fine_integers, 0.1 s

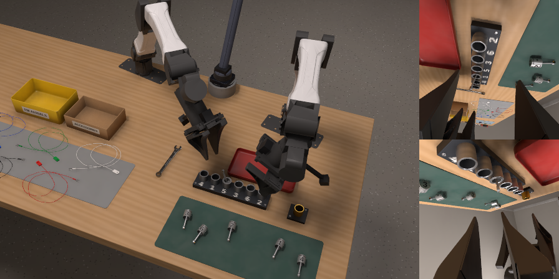R 382 178 115, 24 71 -67, -95 33 1, 32. L 382 360 107, 6 -48 -88, 99 13 0, 75. Camera 1105 586 1017, -61 -35 -71, -52 86 2
38198,17751,11537,-13842,19461,6252,3167,38230,35953,10672,18031,20462,-4566,7497

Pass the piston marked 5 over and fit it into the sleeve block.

done
